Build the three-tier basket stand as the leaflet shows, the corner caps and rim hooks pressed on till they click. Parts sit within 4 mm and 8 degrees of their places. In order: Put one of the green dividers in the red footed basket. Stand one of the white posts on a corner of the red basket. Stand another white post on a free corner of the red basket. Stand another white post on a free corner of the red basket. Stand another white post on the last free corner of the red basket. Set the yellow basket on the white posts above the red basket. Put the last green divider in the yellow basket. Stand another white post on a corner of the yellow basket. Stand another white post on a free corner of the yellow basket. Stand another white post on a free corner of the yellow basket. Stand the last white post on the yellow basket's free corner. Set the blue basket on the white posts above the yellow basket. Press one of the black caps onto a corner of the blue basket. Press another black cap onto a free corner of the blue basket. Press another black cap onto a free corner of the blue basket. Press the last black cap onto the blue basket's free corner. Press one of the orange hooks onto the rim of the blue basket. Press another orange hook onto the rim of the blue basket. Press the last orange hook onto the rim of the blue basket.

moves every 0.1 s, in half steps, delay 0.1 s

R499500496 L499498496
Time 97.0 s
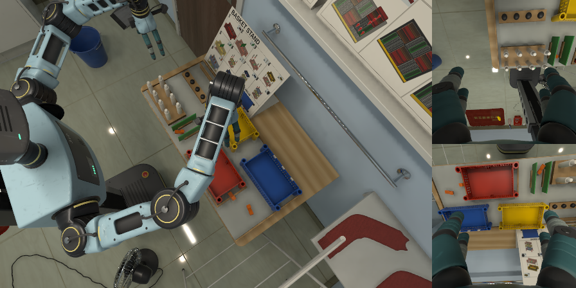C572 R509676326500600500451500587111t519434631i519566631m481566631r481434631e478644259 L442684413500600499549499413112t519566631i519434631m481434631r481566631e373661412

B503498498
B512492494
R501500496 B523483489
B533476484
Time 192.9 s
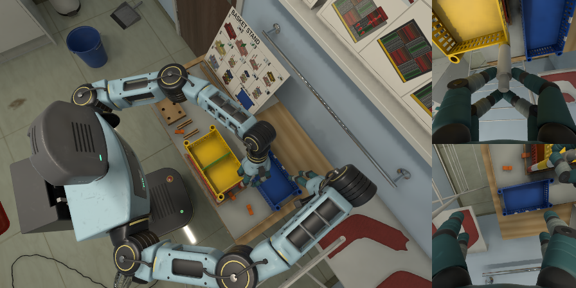C572 R572674269500600500461500592111t519434631i519566631m481566631r481434631e515646225 L537695284510593463595502530016t518516630i519484631m481493628r481505627e472657351

hold
L496504501
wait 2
Lt500493498i500513495m500505498r500496498
Lt500498500i500504499m500501500r500499500
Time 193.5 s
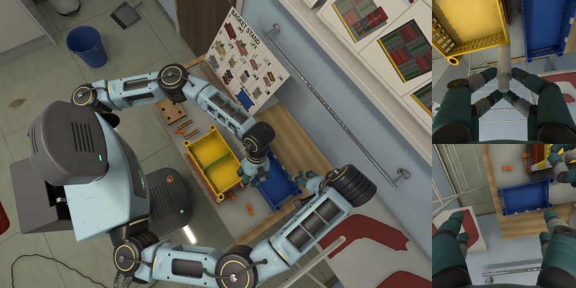C572 R572674269500600500461500592111t519434631i519566631m481566631r481434631e515646225 L537697285510593464595502530016t518516630i519484631m481492628r481505627e472658352

Lt500501500i500499500m500499500r500501500
Lt500503500i500496500m500497500r500503500
Lt500505500i500495500m500493500r500507500
Lt500508500i500493500m500489502r500514502
Lt500505500i500495500m500489502r500514503
Lt500502500m500491502r500512502
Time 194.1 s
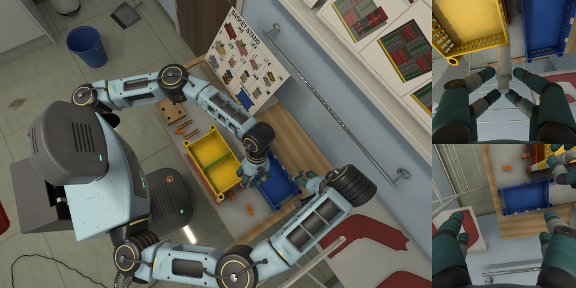C572 R572674269500600500461500592111t519434631i519566631m481566631r481434631e515646225 L537697285509593464595502530027t518522631i519479631m481486628r481511628e472658352

L496496501m500494502r500507502
L496482501m500496501r500504501
L496466501
L494452503
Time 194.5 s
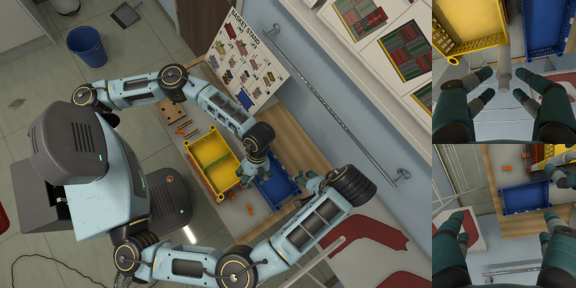C572 R572674269500600500461500592111t519434631i519566631m481566631r481434631e515646225 L537696285509593463595502530032t518524631i519476631m481478631r481523631e472657351

L487446510t500501500m500499500r500502500
L464454535m500499500
L439470560r500501500
L417484584
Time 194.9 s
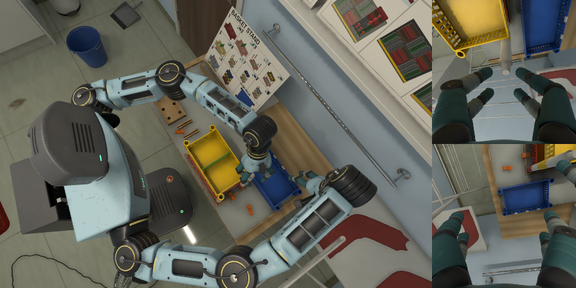C572 R572674269500600500461500592111t519434631i519566631m481566631r481434631e515646225 L536688285510593463595502530032t518524631i519476631m481476631r481524631e471653353

L407492596
L401500599
L401506597
L401512597
